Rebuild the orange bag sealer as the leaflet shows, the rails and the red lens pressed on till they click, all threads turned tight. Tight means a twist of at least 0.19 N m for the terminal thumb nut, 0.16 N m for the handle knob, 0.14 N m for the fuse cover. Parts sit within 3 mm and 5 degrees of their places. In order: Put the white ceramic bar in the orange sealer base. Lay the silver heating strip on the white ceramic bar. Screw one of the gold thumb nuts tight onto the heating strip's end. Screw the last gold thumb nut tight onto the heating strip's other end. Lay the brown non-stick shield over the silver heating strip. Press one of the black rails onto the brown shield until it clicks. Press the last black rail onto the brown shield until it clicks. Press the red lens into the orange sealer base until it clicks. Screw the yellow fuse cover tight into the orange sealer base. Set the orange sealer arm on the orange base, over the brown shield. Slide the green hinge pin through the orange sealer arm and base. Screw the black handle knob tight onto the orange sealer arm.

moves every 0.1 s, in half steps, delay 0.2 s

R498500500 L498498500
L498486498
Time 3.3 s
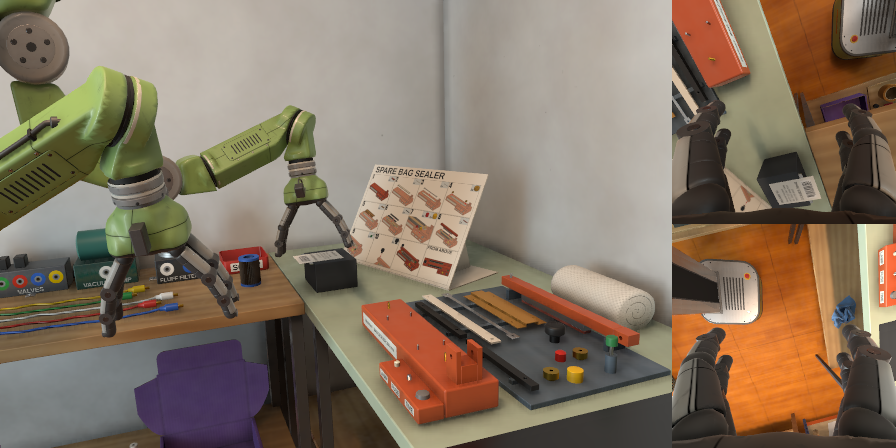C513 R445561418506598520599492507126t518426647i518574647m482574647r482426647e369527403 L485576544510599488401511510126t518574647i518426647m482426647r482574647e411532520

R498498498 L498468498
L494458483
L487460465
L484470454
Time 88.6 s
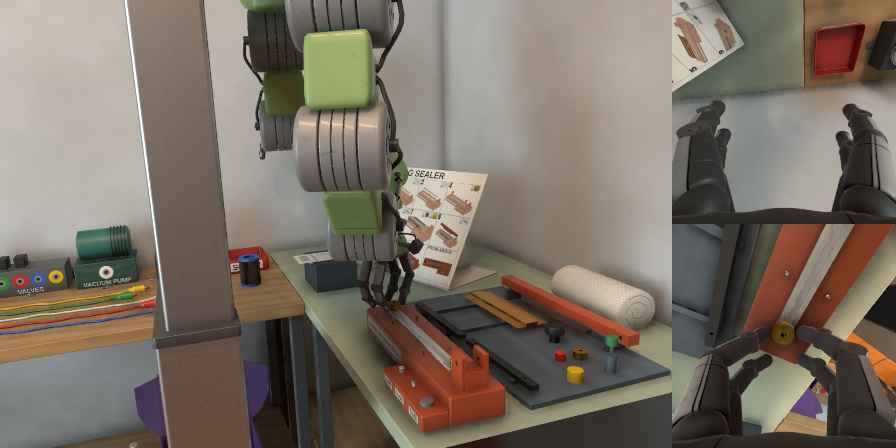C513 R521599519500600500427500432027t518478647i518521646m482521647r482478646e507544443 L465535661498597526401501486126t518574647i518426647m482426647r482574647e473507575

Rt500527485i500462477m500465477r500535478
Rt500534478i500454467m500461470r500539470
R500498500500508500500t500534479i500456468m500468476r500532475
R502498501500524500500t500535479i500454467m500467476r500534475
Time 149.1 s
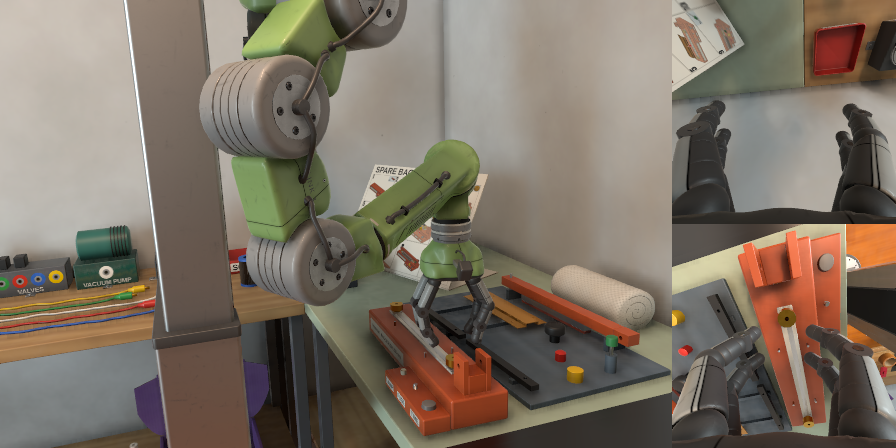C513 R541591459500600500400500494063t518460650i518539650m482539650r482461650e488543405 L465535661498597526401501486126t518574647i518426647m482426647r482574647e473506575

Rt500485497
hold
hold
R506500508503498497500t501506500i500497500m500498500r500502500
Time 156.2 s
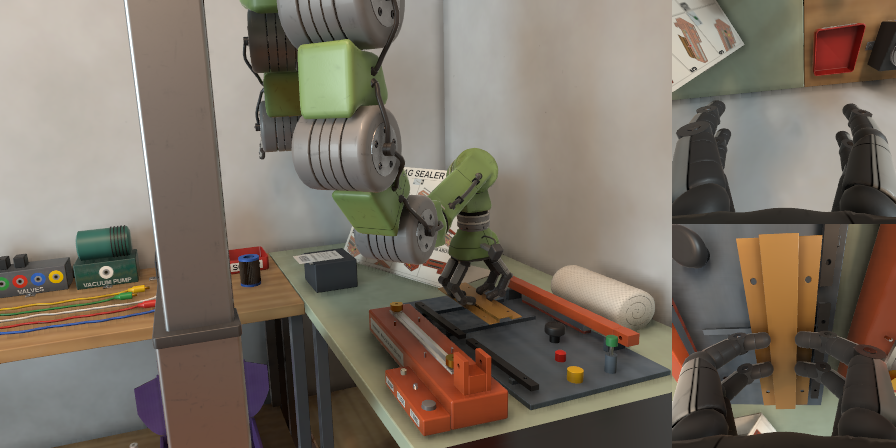C513 R562599510504600503404504473023t518480630i518519630m482519630r482480630e518546443 L465535661498597526401501486126t518574647i518426647m482426647r482574647e472506575

R428486433499502504500
R426492434496502505500
R429498437494502504500
R436504446495502502500
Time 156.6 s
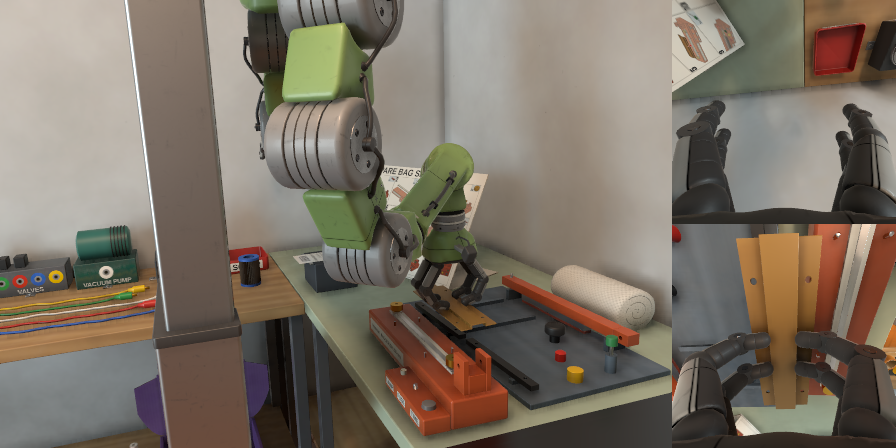C513 R546595495502600504403503474023t518480630i518519630m482519630r482480630e507548427 L465535661498597526401501486126t518574647i518426647m482426647r482574647e473506575

R458514464
R481522483
R494518494
R497510497497500501500
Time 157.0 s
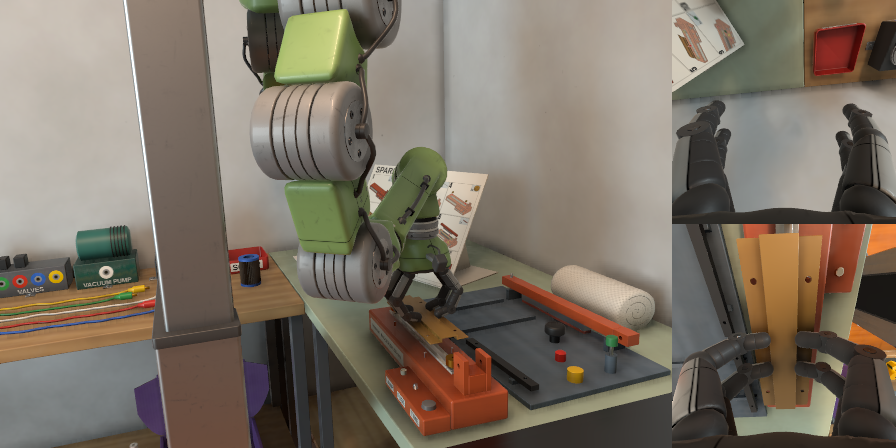C513 R533596484501600501403501475023t518480630i518519630m482519630r482480630e500548415 L465535661498597526401501486126t518574647i518426647m482426647r482574647e473506575

R497504497
hold
hold
hold
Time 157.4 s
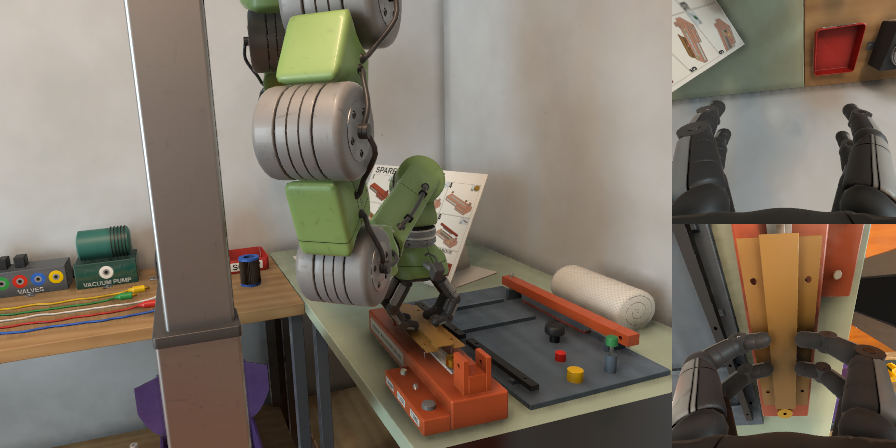C513 R532599483500600500403500475023t518480630i518519630m482519630r482480630e500548414 L465535661498597526401501486126t518574647i518426647m482426647r482574647e473506575

hold
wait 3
R501506498502500501500
R503510497502502501500
R503510497
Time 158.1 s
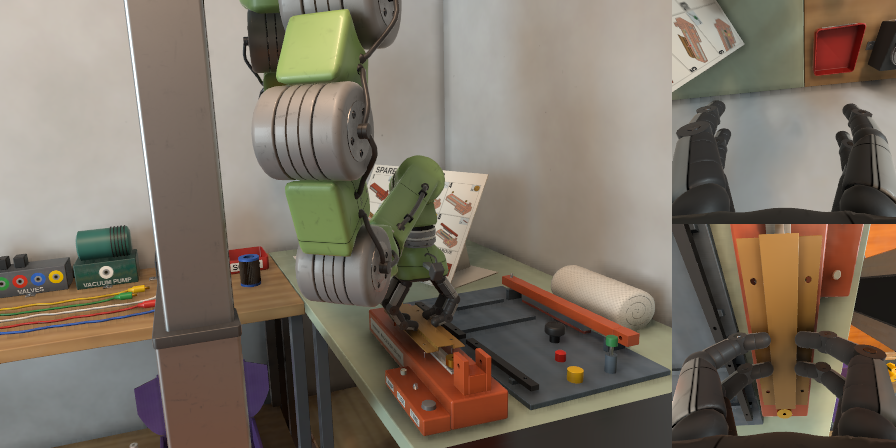C513 R532599483500600500403500475023t518480630i518519630m482519630r482480630e500548414 L465535661498597526401501486126t518574647i518426647m482426647r482574647e473506575

R501512498
R500512500
R501510498
R499510497
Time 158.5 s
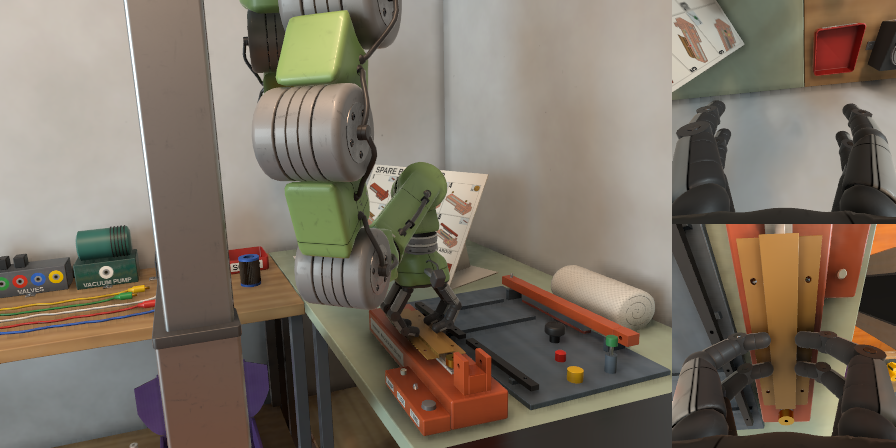C513 R533602483500600500403500476023t518480630i518519630m482519630r482480630e500549414 L465535661498597526401501486126t518574647i518426647m482426647r482574647e473506575

R499510497
hold
hold
hold
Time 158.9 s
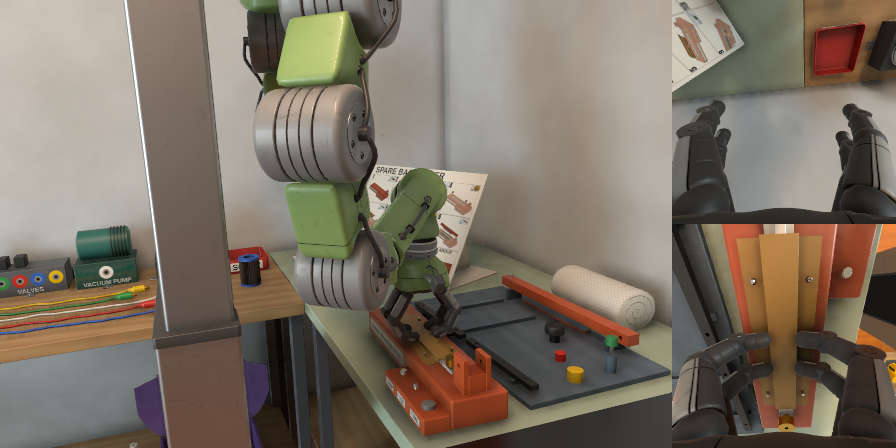C513 R533604483500600500403500476023t518480630i518519630m482519630r482480630e500550414 L465535661498597526401501486126t518574647i518426647m482426647r482574647e473506575

Rt500502499i500496498m500496498r500505498
Rt500501500i500499500m500499500r500501500
Rt500499500i500501500m500501500r500499500
Rt500498500i500502500m500502500r500498500
Rt500497500i500503500m500503500r500497500
Rt500496500i500505500m500505500r500496500
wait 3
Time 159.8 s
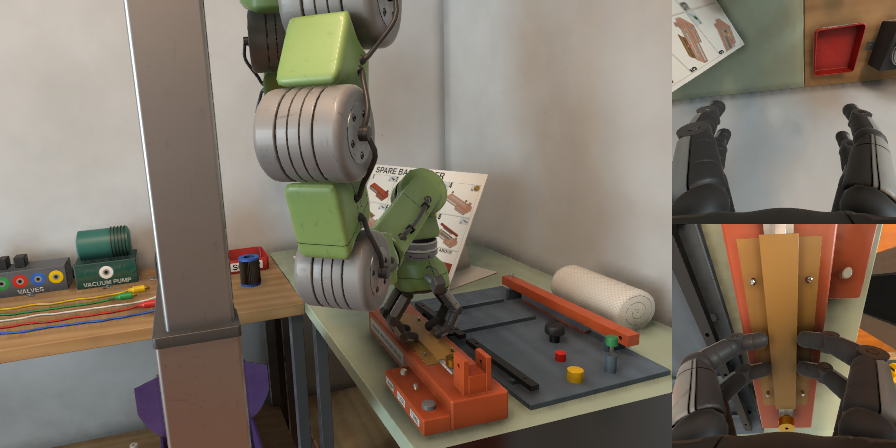C513 R533604483500600500403500476030t518476630i518522630m482522630r482477630e500550413 L465535661498597526401501486126t518574647i518426647m482426647r482574647e473506575

Rt500500501i500501501m500501501
R501492498
R503478497
R512466491506500496500
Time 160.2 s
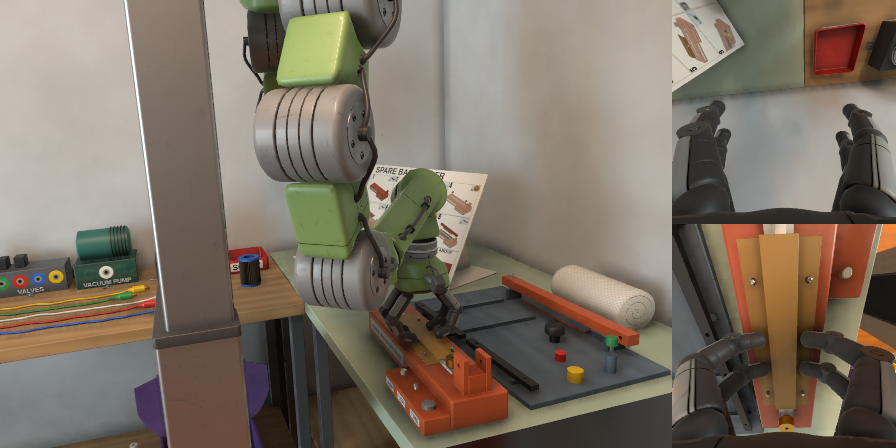C513 R533604483500600500403500476034t519475631i518525631m482525631r482475630e500550413 L465535661498597526401501486126t518574647i518426647m482426647r482574647e473506575

R525464483512498491500
R545468475514496490500
R566474468515496488500
R578488464508496490500
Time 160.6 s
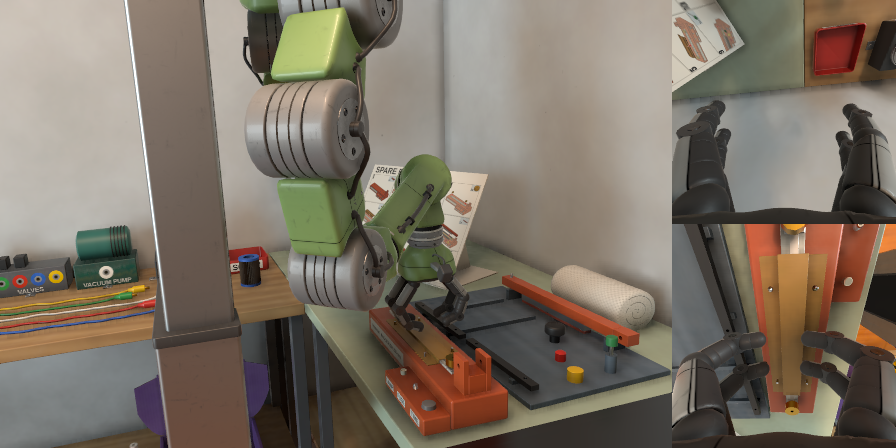C513 R537597481504600506403505475035t519475631i518525631m482525631r482475630e498548411 L465535661498597526401501486126t518574647i518426647m482426647r482574647e473506575

R583502463498494495500
R580518466489494502500
R571534472483496511500
R552538480485498514500
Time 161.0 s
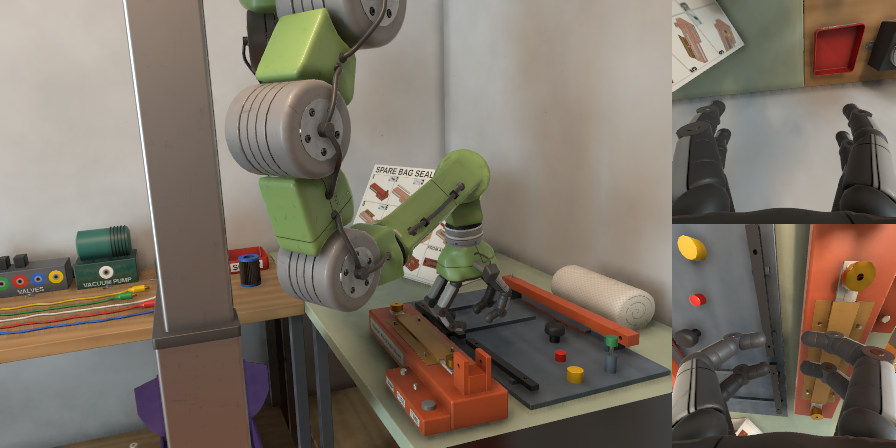C513 R554595474508599510405510472035t519475631i518525631m482525631r482475630e495548413 L465535661498597526401501486126t518574647i518426647m482426647r482574647e473506575

R525532488491498507500
R509524493
R501514496498500499500
R499506497
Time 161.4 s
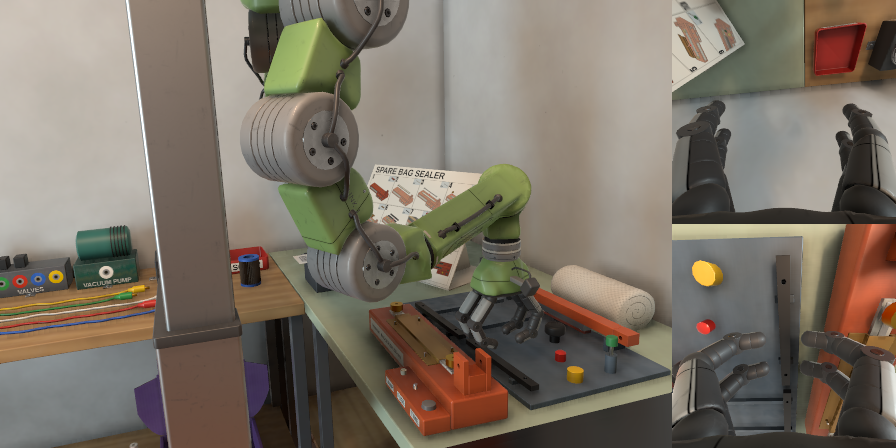C513 R563603470500600501405500469035t519475631i518525631m482525631r482475630e503549421 L466535662498597526401501486126t518574647i518426647m482426647r482574647e473506575

hold
hold
hold
hold
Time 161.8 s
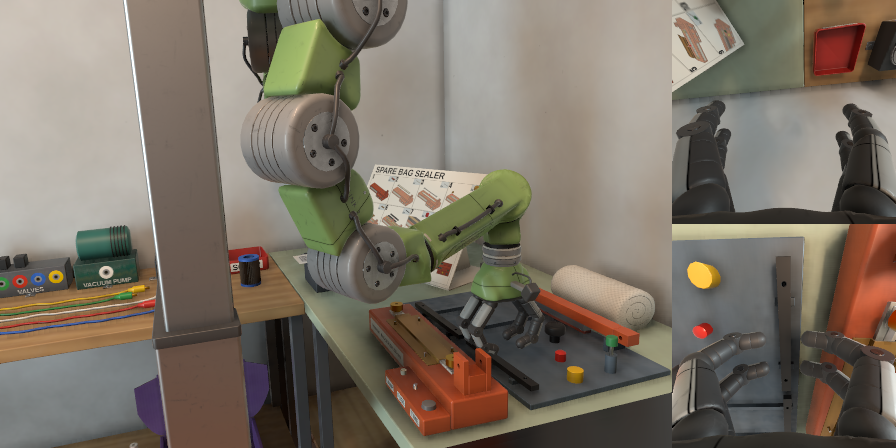C513 R564605470500600500405500469035t519475631i518525631m482525631r482475630e504549421 L465535661498597526401501486126t518574647i518426647m482426647r482574647e473506575

hold
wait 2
R496508499t500505500i500495500m500495500r500505501
R496516501t500504499i500494498m500494498r500505499
R496522501t500502500i500498500m500498500r500501500
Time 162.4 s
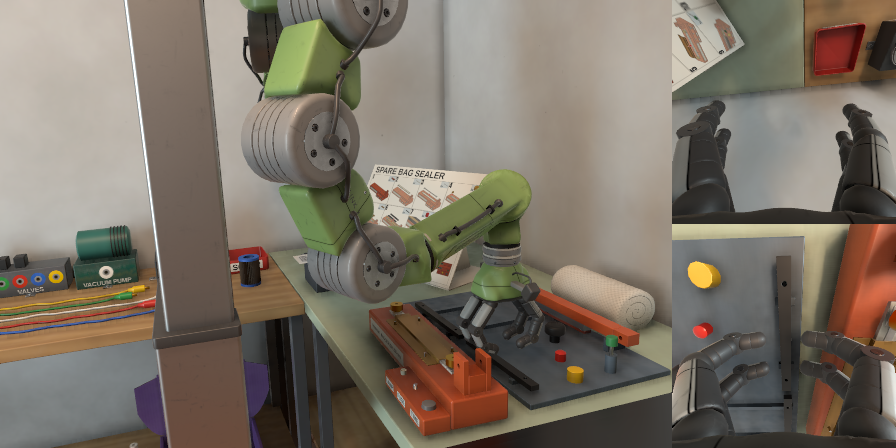C513 R564605470500600500405500469035t519475631i518525631m482525631r482475630e504549421 L465535661498597526401501486126t518574647i518426647m482426647r482574647e473506575

R498524499t500501499i500496499m500496499r500504499
R499524497t500506497i500489495m500489495r500511495
R499520497t500499500i500499500m500499500r500501500
R499512497t500499502i500503502r500497502
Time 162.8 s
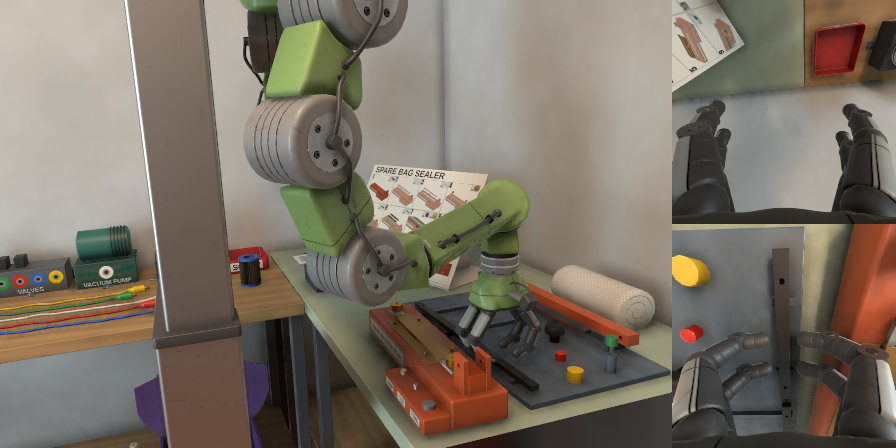C513 R563609470500600500405500469026t519479630i518521630m482521630r482479630e503550421 L465535661498597526401501486126t518574647i518426647m482426647r482574647e473506575

R499504497t500498502m500505503
hold
hold
Rt500505500i500497500m500497500r500503500
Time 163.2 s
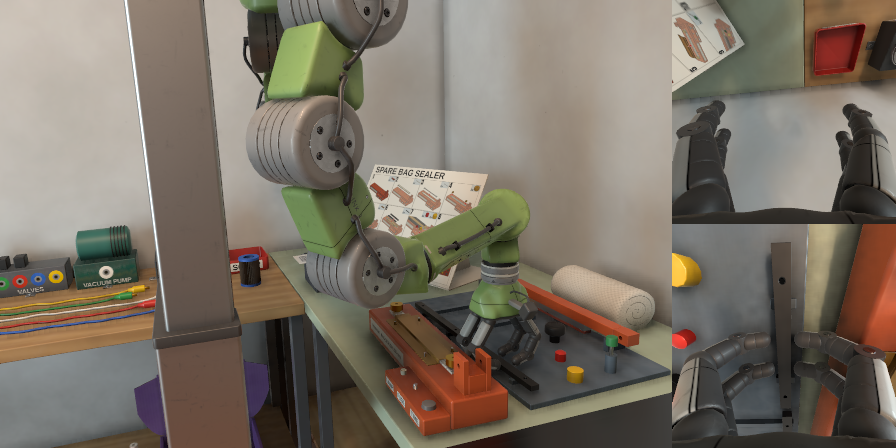C513 R563612470500600500405500469023t519479631i518518630m482518630r482482630e503551421 L465535661498597526401501486126t518574647i518426647m482426647r482574647e473506575

Rt500507500i500495500m500495500r500505500
Ri500495500m500495500r500505500
Rt500503500i500495500m500495500r500505500
Rt500502500i500495500m500495500r500505500
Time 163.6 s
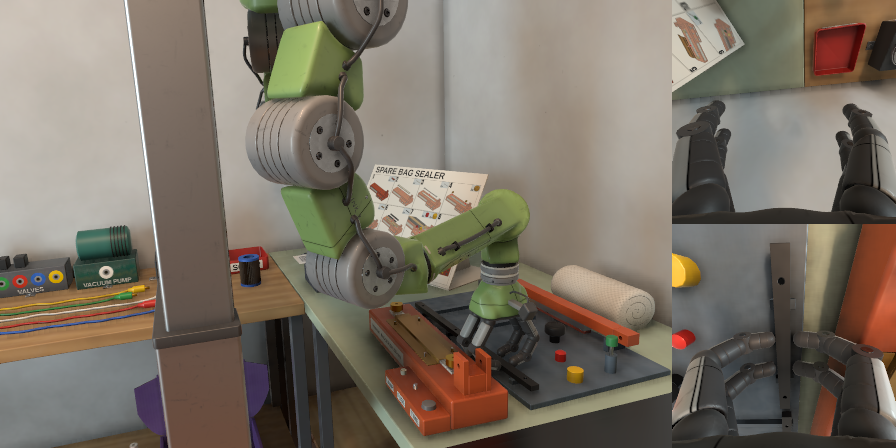C513 R563612470500600500405500469016t519485631i518516631m482516631r482484631e503551421 L465535661498597526401501486126t518574647i518426647m482426647r482574647e473506575

Rt500498500i500499500m500495500r500502500
Rt500501498i500495497m500495497r500505497
Rt500506496i500490494m500491494r500510494
R501498498t500509494i500486491m500487491r500515491
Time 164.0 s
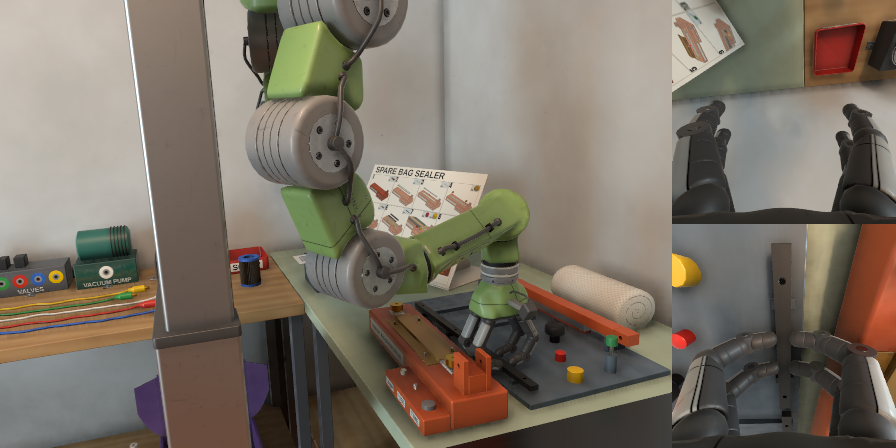C513 R563612470500600500405500469012t519486631i518514631m482513631r482486631e503551421 L465535661498597526401501486126t518574647i518426647m482426647r482574647e473506575

R501484498t500507495i500488493m500488492r500514492
R496470499t500507496m500487492
R488462504502500494500
R477460511503500486500
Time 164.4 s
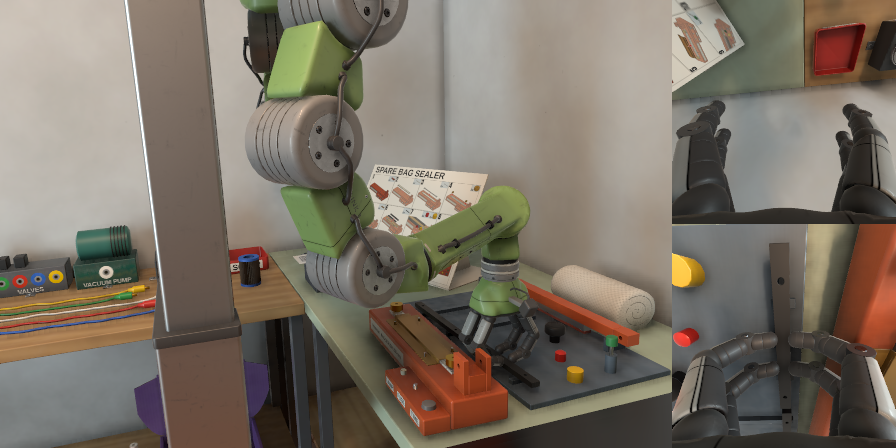C513 R563611470500600500405500469010t519487630i518512630m482512630r482487631e503550421 L465535661498597526401501486126t518574647i518426647m482426647r482574647e473506575

R457458519505502480500
R441458528507504481500
R430468537504506489500
R426482542501506503500
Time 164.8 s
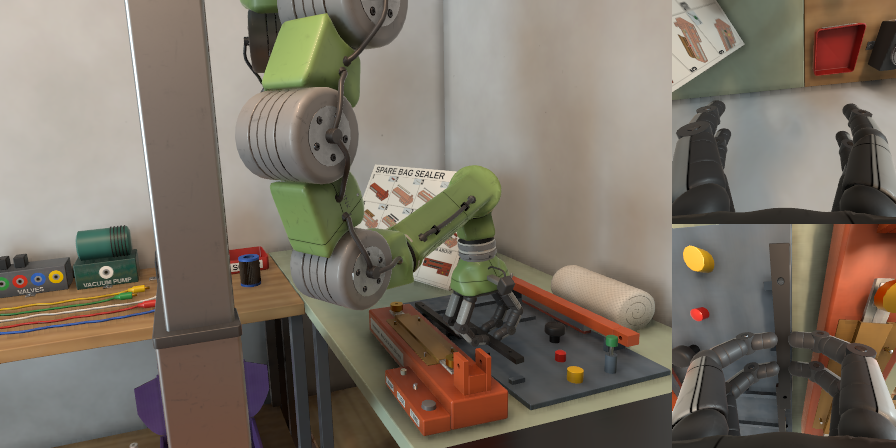C513 R558602473509600502405510470010t519487630i518512630m482512630r482487631e499549416 L465535661498597526401501486126t518574647i518426647m482426647r482574647e473506575

R436490539497504516500
R453494530496504524500
R473506518497504520500
R487516508498502512500
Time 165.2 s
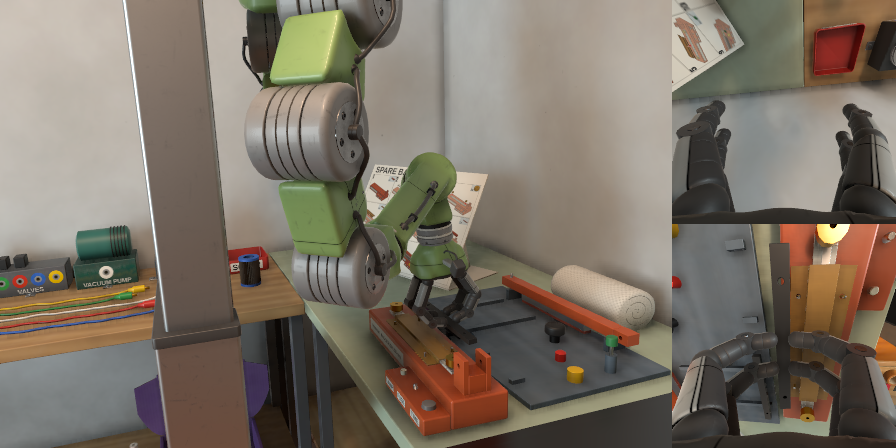C513 R542597482508600502404508474010t519487630i518512630m482512630r482487631e499549414 L465535661498597526401501486126t518574647i518426647m482426647r482574647e473506575

R494516500
R496508499
hold
hold
